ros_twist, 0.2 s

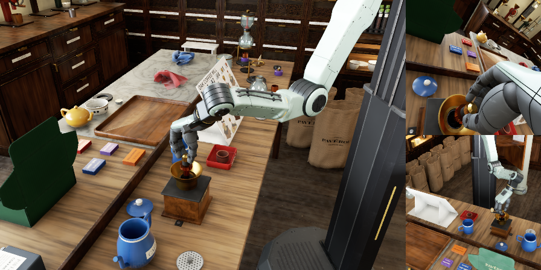R 641 122 218, 0 0 -100, 53 -85 0, 23, tips 18 33 149, 31 75 150, 8 76 150, -13 52 68. Base. Camera 697 994 817, -11 -85 -52, -99 13 0

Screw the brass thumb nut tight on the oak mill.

twist: {linear: {x: 0.000, y: 0.001, z: 0.003}, angular: {x: 0.00, y: 0.01, z: 1.53}}
gripper: {position: 0.034}
thumb: {thumb_x: 0.005, thumb_y: -0.011, thumb_z: 0.000}
index: {index_x: 0.000, index_y: 0.012, index_z: 0.000}
middle: {middle_x: 0.000, middle_y: 0.016, middle_z: 0.000}
ring: {ring_x: 0.000, ring_y: -0.015, ring_z: 0.040}
cmd_vel: {linear: {x: 0.000, y: 0.000}, angular: {z: 0.00}}
